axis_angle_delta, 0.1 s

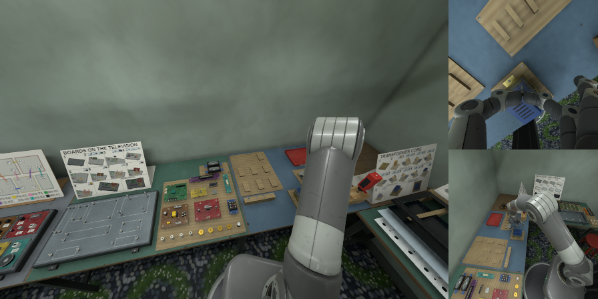R 600 -217 94, -2 -1 -100, -39 -92 2, 1, tips 0 -15 158, 30 101 173, 0 10 160, -30 101 174. Base. Camera 21 173 824, 72 14 -68, 20 -98 0

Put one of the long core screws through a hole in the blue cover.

position: 0.0 0.0 -0.5; rotation: 0.55 0.83 0.00 0.7; gripper: 0.0; thumb: 0.0 0.3 -0.2; index: 0.0 0.0 0.0; middle: 0.0 -0.5 -0.3; ring: 0.0 0.0 0.0
base: 0.0 0.0 0.0
